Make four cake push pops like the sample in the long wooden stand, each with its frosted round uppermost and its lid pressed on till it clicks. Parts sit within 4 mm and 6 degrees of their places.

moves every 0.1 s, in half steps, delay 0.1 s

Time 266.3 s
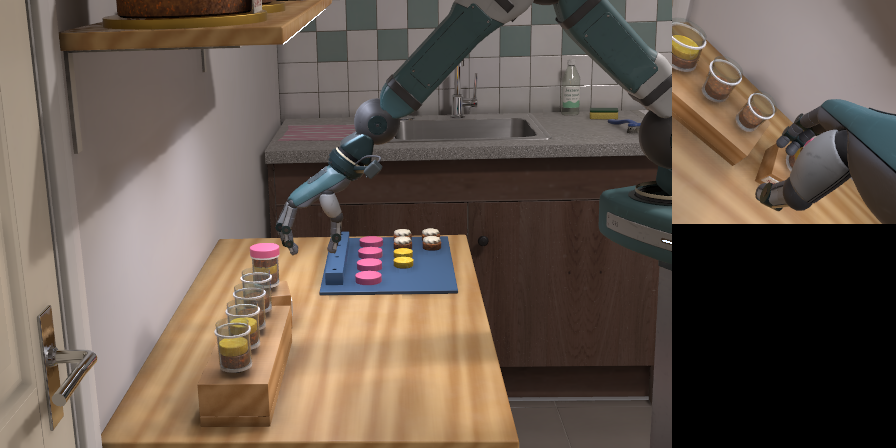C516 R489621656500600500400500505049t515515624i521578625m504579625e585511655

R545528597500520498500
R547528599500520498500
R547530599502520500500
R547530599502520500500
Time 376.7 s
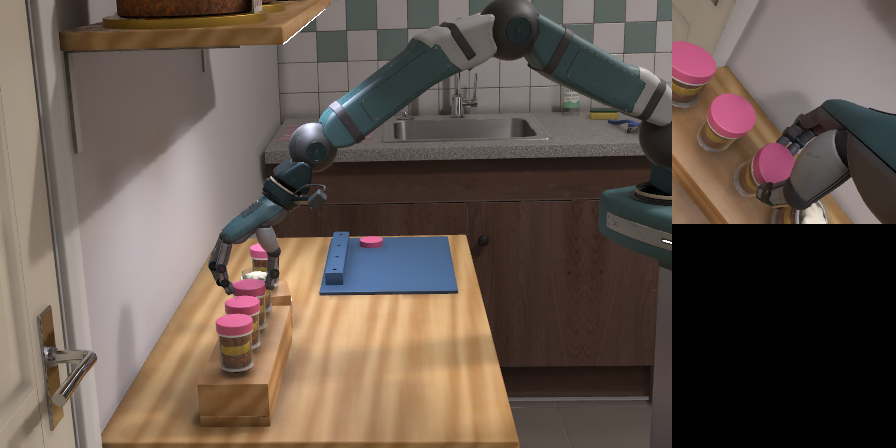C516 R462625620500600500401500484047t515516624i521578625m504577625e567531641

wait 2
Rt500506500i500495500m500498500
Rt500502500i500498500m500499500
Rt500499500i500501500m500501500
Rt500497500i500503500m500503500
Rt500498500
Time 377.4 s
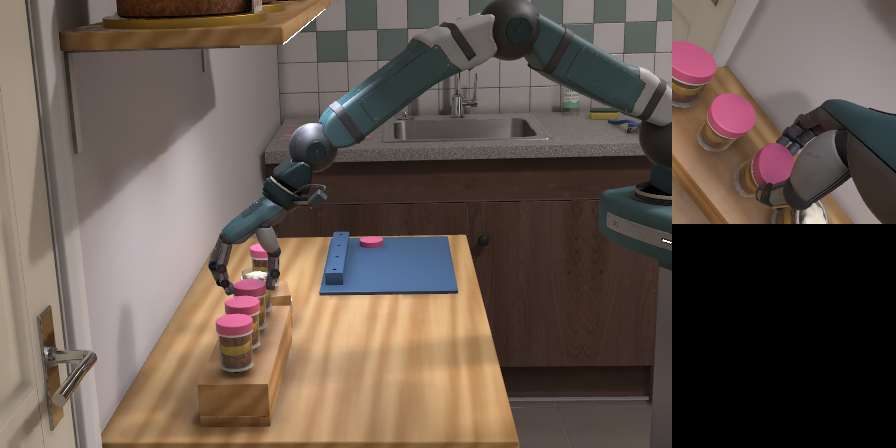C516 R462625620500600500401500484049t515514624i521578625m504578625e567531641

hold
R500498500m500501500
R502484500m500501500
R504470500t500507500i500494500m500494500
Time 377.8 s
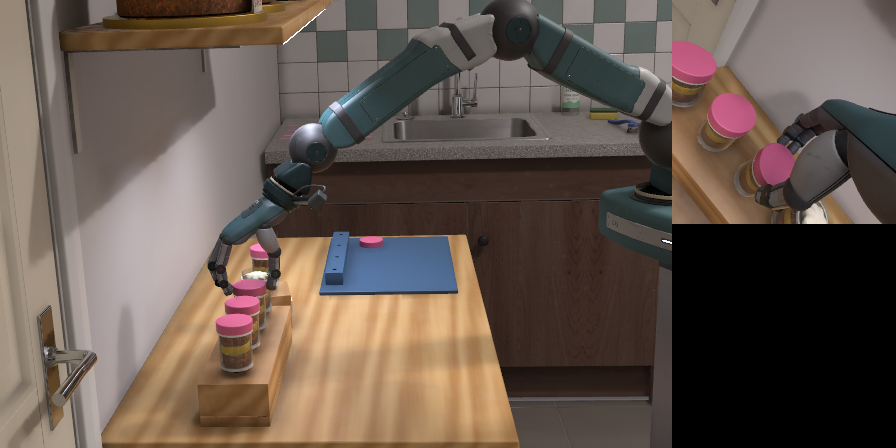C516 R463625620500600500401500484052t515513625i521580625m504580625e567531641

R504476500t500512500i500488500m500488500
Rt500512500
Rt500504500i500498500m500499500
Rt500503500i500497500m500497500
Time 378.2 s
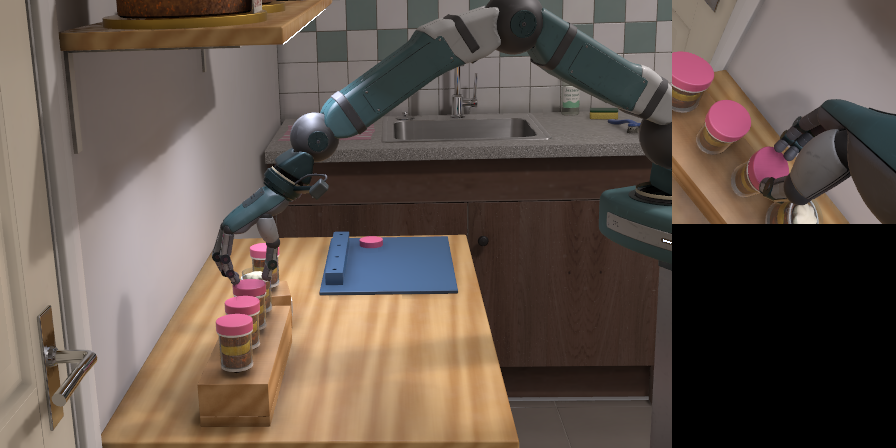C516 R463621620500600500401500484031t515523625i521570625m504569625e569529641

Ri500497500m500499500
Rt501506499i500493499m500496500
Rt500503500i500498500m500499500
Rt500501500i500501500
